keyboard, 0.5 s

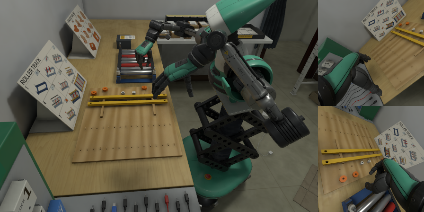R -57 572 1081, 0 100 -1, -68 0 -73, 15, tips 15 26 124, 16 69 125, 6 43 74, -10 40 66, -21 39 60. L 65 409 591, 0 100 -1, 100 0 -5, 96, tips 15 12 123, 21 -106 124, 4 -106 125, -13 -107 122, -28 -104 102. Base. Camera 710, 3 62 78, 100 -4 0

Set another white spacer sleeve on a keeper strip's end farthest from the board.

R> a46 f23 s85 e15
